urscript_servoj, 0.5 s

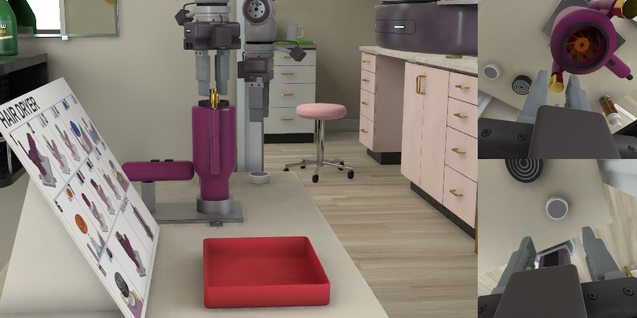R joints 15 34 35 107 2 4 -1, 356 -268 152, 0 0 -100, -26 -96 0, 62. L joints -32 42 26 70 0 42 149, 462 -66 228, 0 0 -100, 90 44 0, 26. Torso joints 823. Base. Camera 500 1252 361, -6 -98 -20, -100 7 0
servoj([0.2600, 0.5889, 0.6105, 1.8665, 0.0315, 0.0720, -0.0259]) # right
rq_move(87) # right
servoj([-0.5671, 0.7409, 0.4459, 1.2240, -0.0056, 0.7291, 2.6022]) # left
rq_move(184) # left
set_torso([0.823])
set_base([0.000, 0.000, 0.0000])

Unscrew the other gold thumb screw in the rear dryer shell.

servoj([-0.5663, 0.7345, 0.4518, 1.2328, -0.0031, 0.7114, 1.5011]) # left
set_base([0.000, 0.000, 0.0001])
